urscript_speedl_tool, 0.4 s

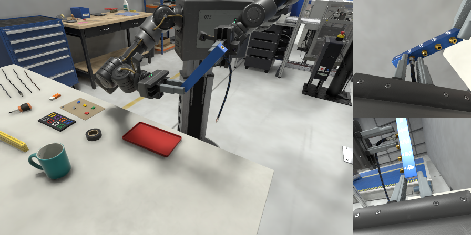R 26 261 525, 89 -9 -45, -45 4 -89, 24. L 101 168 521, -45 5 -89, 10 100 0, 21. Camera 560, 2 57 82, 100 -3 0

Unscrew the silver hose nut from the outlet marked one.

speedl(in_tool([0.000, 0.000, 0.000, 0.00, 0.00, 0.00]), a=5) # right
rq_move(255) # right
speedl(in_tool([0.001, -0.001, 0.000, 0.01, 0.00, 1.63]), a=5) # left
rq_move(255) # left
